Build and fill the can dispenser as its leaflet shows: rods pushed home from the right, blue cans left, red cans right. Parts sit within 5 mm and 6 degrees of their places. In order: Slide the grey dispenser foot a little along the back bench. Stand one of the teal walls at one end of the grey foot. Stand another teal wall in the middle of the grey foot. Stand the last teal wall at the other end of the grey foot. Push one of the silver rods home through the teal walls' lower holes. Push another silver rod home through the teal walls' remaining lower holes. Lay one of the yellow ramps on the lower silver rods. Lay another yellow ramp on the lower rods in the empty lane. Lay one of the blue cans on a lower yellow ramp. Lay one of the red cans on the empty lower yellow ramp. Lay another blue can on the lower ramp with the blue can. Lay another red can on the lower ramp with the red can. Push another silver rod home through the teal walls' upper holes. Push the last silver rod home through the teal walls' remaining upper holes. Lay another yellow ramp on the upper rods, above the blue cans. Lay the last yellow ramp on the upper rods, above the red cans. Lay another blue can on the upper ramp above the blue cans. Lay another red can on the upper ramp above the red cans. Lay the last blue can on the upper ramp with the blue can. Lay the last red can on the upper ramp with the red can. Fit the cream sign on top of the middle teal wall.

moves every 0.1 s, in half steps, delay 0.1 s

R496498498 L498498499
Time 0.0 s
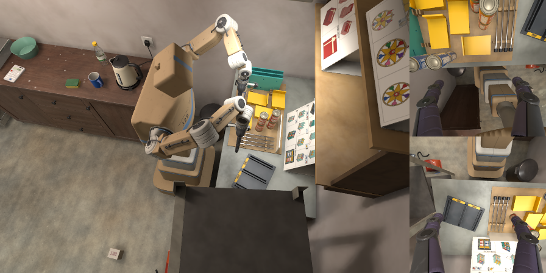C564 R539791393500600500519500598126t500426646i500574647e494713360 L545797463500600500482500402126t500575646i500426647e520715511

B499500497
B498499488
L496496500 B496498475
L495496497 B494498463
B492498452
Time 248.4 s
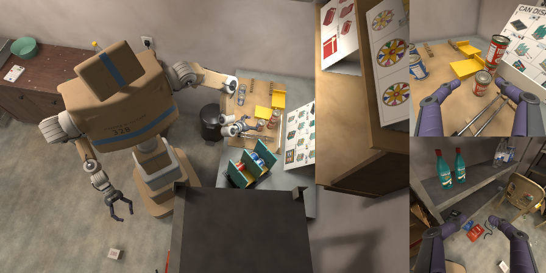C564 R393827298551552431422494438040t500471646i500528647e331774394 L570834443572542555566484426064t500541646i500460646e523757454

L498500557535498484500
L492502547535498484500
L484504532531500482500
L479504514529500483500
L479502501523502485500
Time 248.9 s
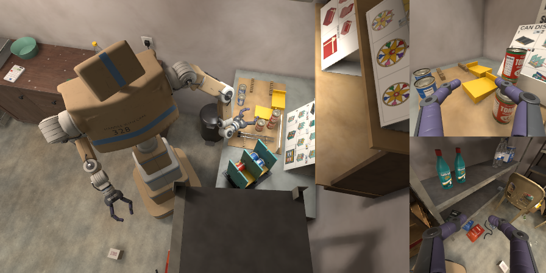C564 R393827298551552431422494438040t500471646i500528647e331774394 L569834456576512564565497424064t500541646i500460646e518764446

L482502496517502488500
L487500494508502493500
hold
L496498500
hold
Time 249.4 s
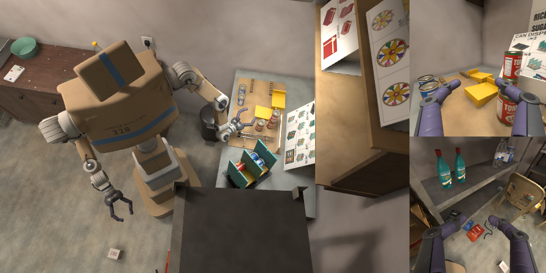C564 R393827298551552431422494438040t500471646i500528647e331774394 L566835455577500564564500423064t500541646i500460646e511771438

hold
B503504498
B510513493
B520524487
B527533483
B528534482
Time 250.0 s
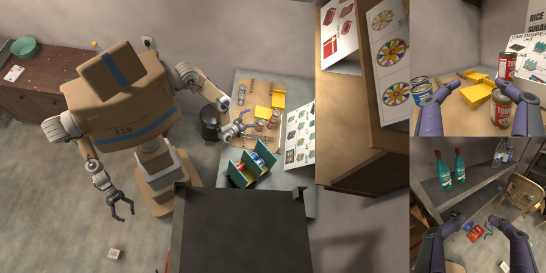C564 R396826298550552430420495440040t500471646i500528647e338774394 L572834451578500563563499422064t500541646i500460646e518771435

B523528485
B514517491
L487490503501500498500
hold
hold
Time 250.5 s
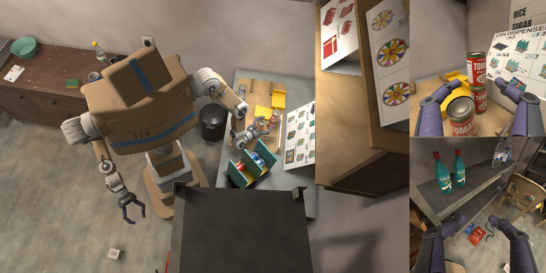C564 R408827295546552428418494443040t500471646i500528647e351774395 L591835441580500559559500420064t500541646i500460646e535771428

hold
hold
hold
hold
hold
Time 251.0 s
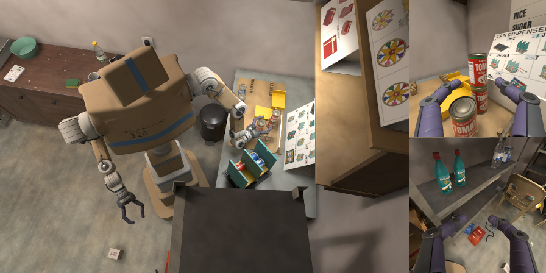C564 R408827295546552428418494443040t500471646i500528647e352774394 L590835441580500559559500420064t500541646i500460646e534771427

L513494513
L532494525
L540494531
L538494530
L532494525
